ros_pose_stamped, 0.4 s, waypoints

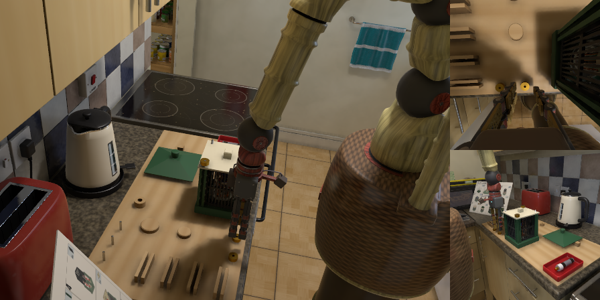R 357 268 977, 0 0 -100, 26 -96 0, 40. Camera 115 1074 1738, 30 -79 -54, -90 -42 11
pose: {position: {x: 0.3568, y: 0.2678, z: 0.9774}, orientation: {x: -0.991, y: -0.132, z: -0.002, w: 0.002}}
gripper: {position: 0.0400}

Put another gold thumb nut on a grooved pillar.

pose: {position: {x: 0.3583, y: 0.2684, z: 0.9455}, orientation: {x: -0.991, y: -0.132, z: -0.002, w: 0.002}}
